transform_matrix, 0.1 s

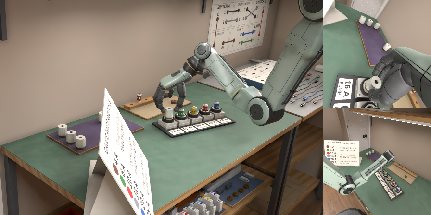R 586 -77 88, 1 -1 -100, 79 61 0, 36, tips 19 29 148, 31 83 149, 9 84 150, -13 48 80. Base. Camera -129 1282 723, 45 -81 -38, -86 -51 8
matrix: -0.612 0.791 0.007 0.586 0.791 0.612 -0.007 -0.077 -0.010 0.001 -1.000 0.088; gripper: 0.036; thumb: 0.019 0.029 0.148; index: 0.031 0.083 0.149; middle: 0.009 0.084 0.150; ring: -0.013 0.048 0.080
base: 0.000 0.000 0.000

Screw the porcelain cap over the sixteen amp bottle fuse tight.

matrix: -0.826 0.563 -0.001 0.586 0.563 0.826 0.003 -0.076 0.003 0.002 -1.000 0.088; gripper: 0.035; thumb: 0.019 0.028 0.148
